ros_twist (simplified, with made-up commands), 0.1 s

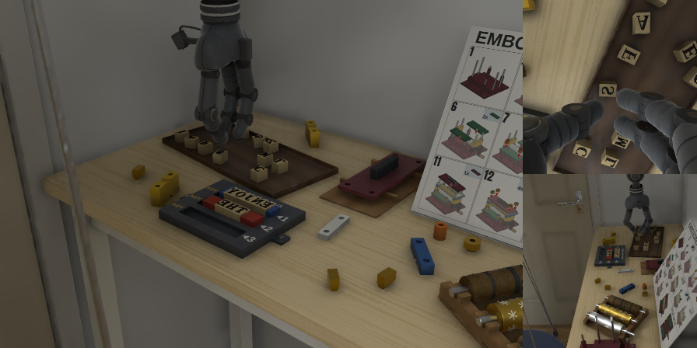R 710 -32 65, 3 1 -100, 98 -18 3, 11, tips 0 -18 176, 15 16 178, -15 16 178. Base. Camera -155 -378 423, 86 28 -43, 31 -95 -2

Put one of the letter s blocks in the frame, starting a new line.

twist: {linear: {x: 0.005, y: 0.015, z: -0.042}, angular: {x: -0.05, y: 0.02, z: 0.08}}
gripper: {position: 0.011}
thumb: {thumb_x: 0.000, thumb_y: 0.000, thumb_z: 0.000}
index: {index_x: 0.000, index_y: 0.000, index_z: 0.000}
middle: {middle_x: 0.000, middle_y: 0.000, middle_z: 0.000}
cmd_vel: {linear: {x: 0.000, y: 0.000}, angular: {z: 0.00}}
